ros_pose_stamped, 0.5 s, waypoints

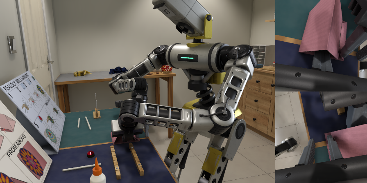R 391 13 21, 21 35 -91, 91 -41 6, 30. L 461 -7 17, -26 -60 -76, -91 41 -1, 0. Base. Camera 898 688 399, -57 -79 -23, -80 60 -4
right_pose: {position: {x: 0.3910, y: 0.0128, z: 0.0211}, orientation: {x: -0.817, y: -0.537, z: -0.190, w: 0.090}}
right_gripper: {position: 0.0296}
left_pose: {position: {x: 0.4608, y: -0.0065, z: 0.0166}, orientation: {x: 0.508, y: -0.787, z: 0.193, w: 0.291}}
left_gripper: {position: 0.0000}
base: {forward: 0.0000, left: 0.0000, turn_left: 0.000}

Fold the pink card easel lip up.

right_pose: {position: {x: 0.3818, y: 0.0171, z: 0.0311}, orientation: {x: -0.817, y: -0.537, z: -0.189, w: 0.090}}
right_gripper: {position: 0.0304}
left_pose: {position: {x: 0.4592, y: -0.0054, z: 0.0066}, orientation: {x: 0.514, y: -0.786, z: 0.187, w: 0.288}}
base: {forward: -0.0005, left: 0.0000, turn_left: 0.000}
